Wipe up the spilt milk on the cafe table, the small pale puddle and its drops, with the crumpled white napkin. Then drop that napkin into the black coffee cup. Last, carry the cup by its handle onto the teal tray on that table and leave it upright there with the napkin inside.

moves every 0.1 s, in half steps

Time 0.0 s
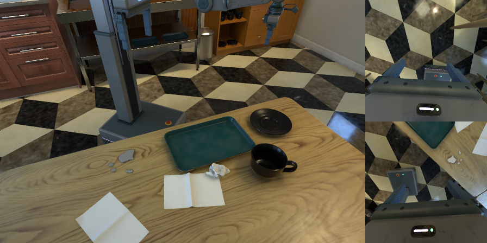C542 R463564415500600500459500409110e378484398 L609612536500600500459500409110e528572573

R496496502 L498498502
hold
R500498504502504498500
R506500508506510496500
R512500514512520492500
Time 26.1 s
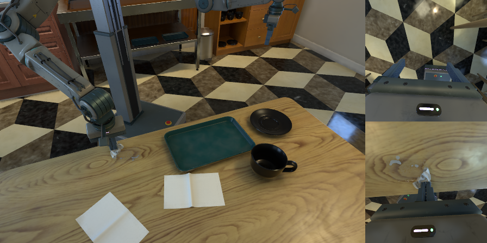C542 R435644377495599513407500465002e369558420 L609612536500600500459500409110e528572573

R506498480500500500500
R508498480
R508496480
R512496484
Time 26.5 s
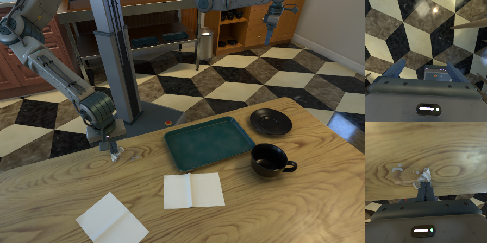C542 R436644373495599514406500465002e372560420 L609612536500600500459500409110e528572573

R516496488
R520498498
R524498504
R524496508
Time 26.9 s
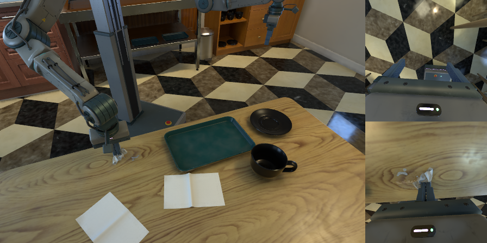C542 R440644372495599514407500465002e376563420 L609612536500600500459500409110e528572573

R524496506
R524496506
R524498504
R524496502
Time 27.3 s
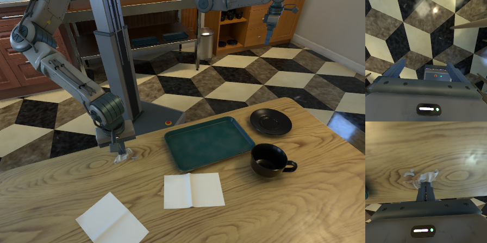C542 R444644372495599514407500465002e379565421 L609612536500600500459500409110e528572573

R524496500
R524496500
R524496498
R524498500
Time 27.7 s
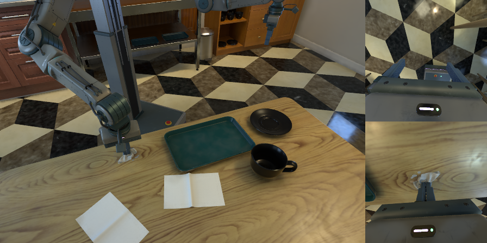C542 R448644372495599514406500465002e383568421 L609612536500600500459500409110e528572573

R524496500
R524498506
R524496508
R522496512
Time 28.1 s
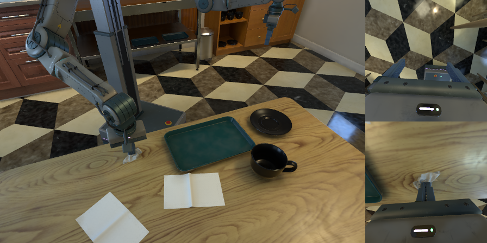C542 R452644372495599514407500465002e387570422 L609612536500600500459500409110e528572573

R522496512
R522496514
R522496512
R520496512
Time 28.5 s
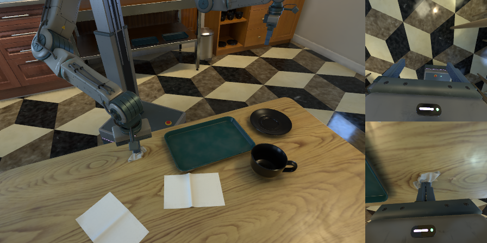C542 R456644374495599514407500465002e390572423 L609612536500600500459500409110e528572573

R520490512
R520470510498500498500
R520446508494500498500
R530422502490500496500
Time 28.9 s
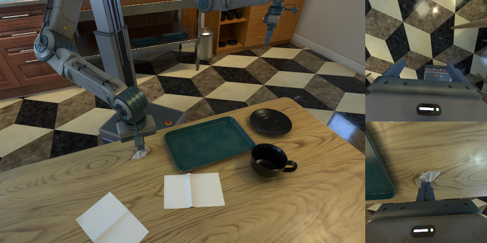C542 R460640375495599512406500465002e391572423 L609612536500600500459500409110e528572573

R544410502488500496500
R556414498488500496500
R556430500490500496500
R540456500
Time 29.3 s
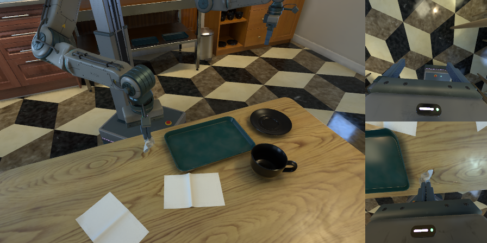C542 R468627375497600506407500464002e393570421 L609612536500600500459500409110e528572573

hold
hold
hold
hold
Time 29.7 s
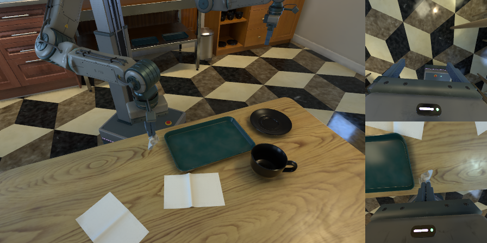C542 R471624375498600505406500465002e395570420 L609612536500600500459500409110e528572573

hold
hold
hold
hold
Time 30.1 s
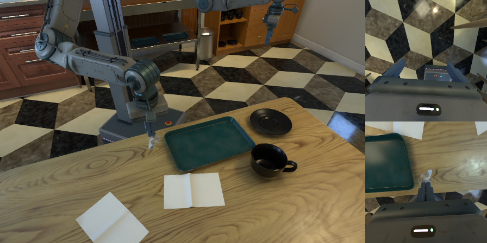C542 R471625375498600505407500464002e395570420 L609612536500600500459500409110e528572573

hold
hold
hold
hold
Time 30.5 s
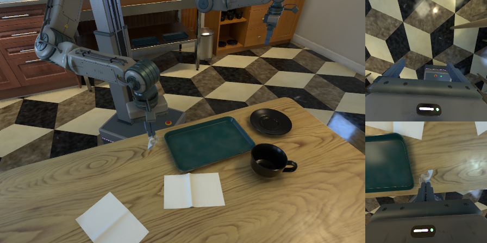C542 R471625375498600505407500464002e395570420 L609612536500600500459500409110e528572573

hold
hold
hold
hold
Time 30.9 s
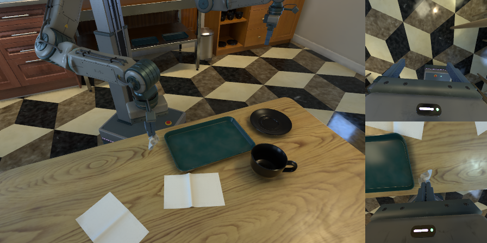C542 R471625375498600505407500464002e395570420 L609612536500600500459500409110e528572573

R532488494494490498500
R568480486490480494500
R608472477484470492500
R628468473480466492500
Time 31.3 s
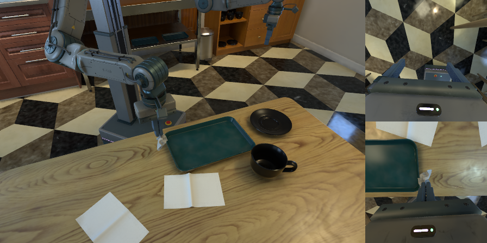C542 R480622372501600500410501456002e403573422 L609612536500600500459500409110e528572573

R638464471478462492500
R640462471478460490500
R640462469478460490500
R640464469476458488500
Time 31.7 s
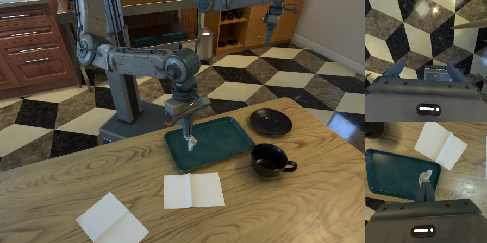C542 R500618368506599491420499439002e426575425 L609612536500600500459500409110e527572573

R642464469476458488500
R642466471476456488500
R644470471476458490500
R644476471476458490500
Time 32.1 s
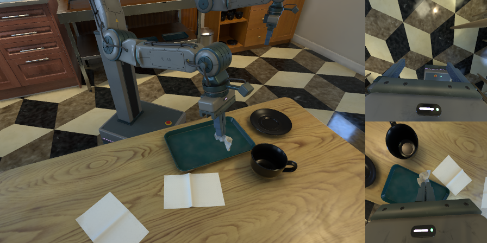C542 R527612361517596479440493420002e447571428 L609612536500600500459500409110e527572573

R644484471478460490500
R640490471480462490500
R620494477482470490500
R592494484486476492500
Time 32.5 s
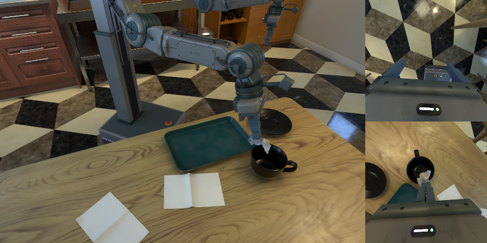C542 R552611356527593473458486410002e467558430 L609612536500600500459500409110e527572573

R556496492
R528496496494492498500
R510496500
hold
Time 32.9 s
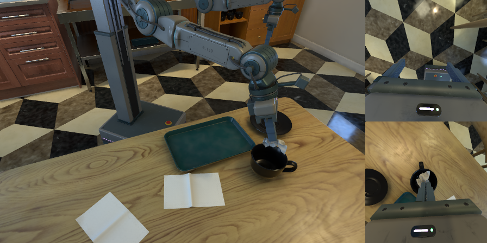C542 R559610355530591471464483408002e474550430 L609612536500600500459500409110e527572573

hold
hold
hold
hold
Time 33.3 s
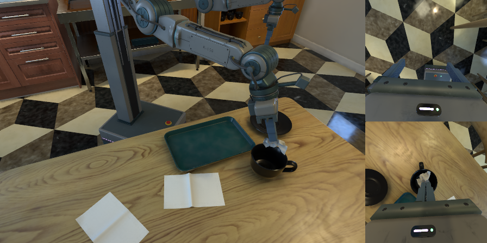C542 R560611354531591471464483408002e474550430 L609612536500600500459500409110e527572573

hold
R494494504
hold
hold
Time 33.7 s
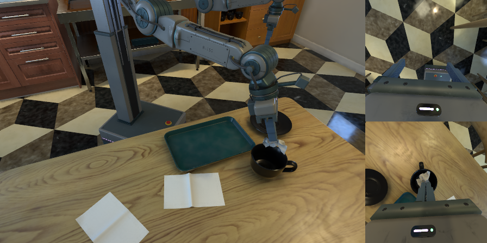C542 R559610355531591471464483408002e474550430 L609612536500600500459500409110e527572573

hold
hold
hold
hold
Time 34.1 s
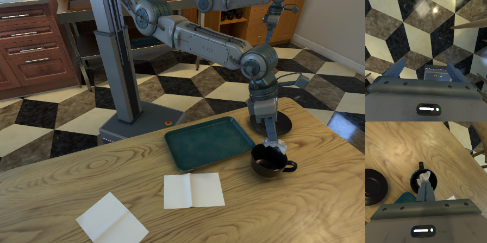C542 R559610355531591471464483408002e474550430 L609612536500600500459500409110e527572573

L498498502
L498502502
Re504504498 L498506502e504504498
L498510502e504510498
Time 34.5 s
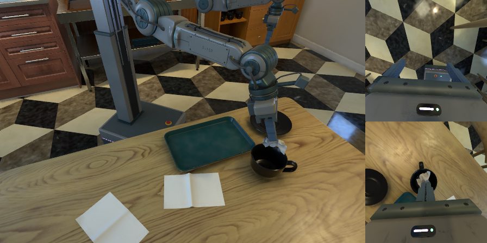C542 R559610355531591471464483408002e474551430 L609612536500600500459500409110e527572573

Re502516498 L498514502e504514498
R498494502e502516498 L500516502e504516498
Re502518498 L500520502e504518498
Re502520496 L498524502e504522498
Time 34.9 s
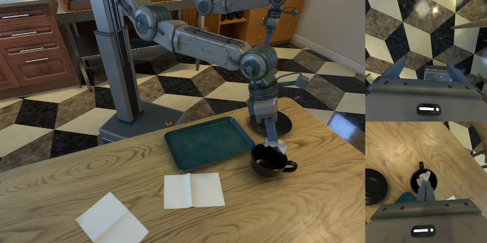C542 R559610355531591471464483408002e473555430 L609616536500600500459500409110e527576573

Re502522496 L498526502e504524498
Re502526496 L498530502e504528498
R498494504e502528496 L498534502e504532498
Re502530496 L498538502e504536498
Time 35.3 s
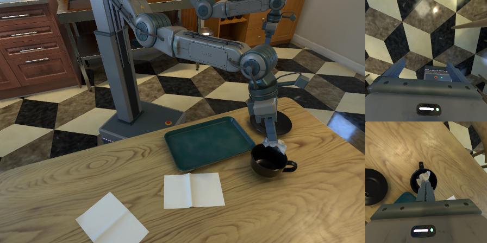C542 R559610355531591471464483408002e473561429 L609621536500600500459500409110e527581573

Re504532496 L498540502e504538498
R498494502e504534494 L498542502e504540498
Re504534494 L500544502e504544498
Re506534494 L500546502e504546498
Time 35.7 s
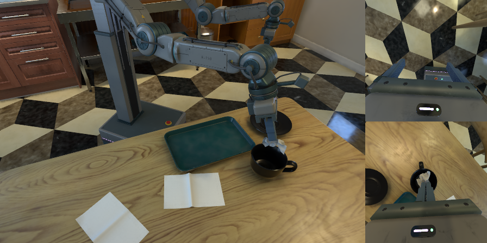C542 R559610355531591471464483408002e472567429 L609628536500600500459500409110e527589573

Re506536494 L500548502e504548498
Re508536494 L498550502e504550500
Re508536494 L498552502e504550500
Re508534494 L498554502e502550500
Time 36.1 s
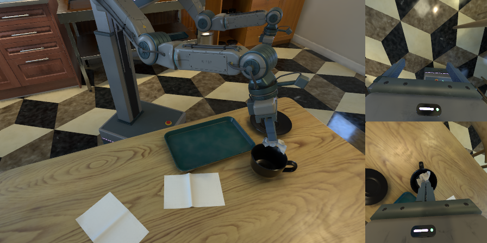C542 R559610355531591471464483408002e473575428 L609638536500600500459500409110e527598573

Re508532494 L498556502e502550500
Re510532494 L498556502e502550500
Re510530494 L498556502e502550500
Re510530494 L500558502e504550500
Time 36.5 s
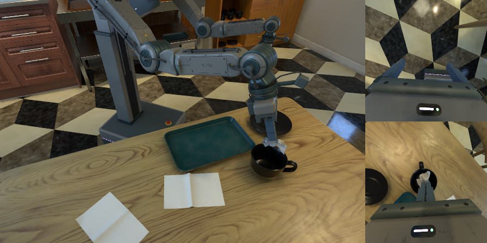C542 R559610355531591471464483408002e474581427 L609648536500600500459500409110e527607573

Re510528494 L500558502e504550500
Re510528494 L500556502e504550500
Re512526494 L498552502e502550498
Re512526494 L498550502e502550498
